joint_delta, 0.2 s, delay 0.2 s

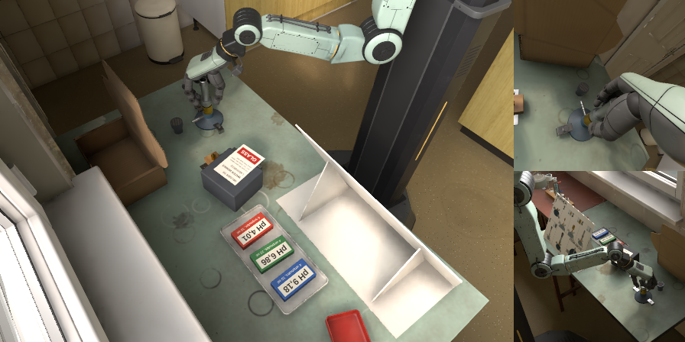R joints 26 -4 108 -6 -68 11, 505 -212 87, 0 0 -100, 80 -60 0, 37, tips 20 28 149, 31 84 150, 8 85 150, -14 49 80. Torso joints 732. Camera 782 594 855, -29 -52 -80, -87 49 0

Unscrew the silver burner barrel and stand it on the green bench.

R409530468298393853500t500500500i499500500m500500500r500500500
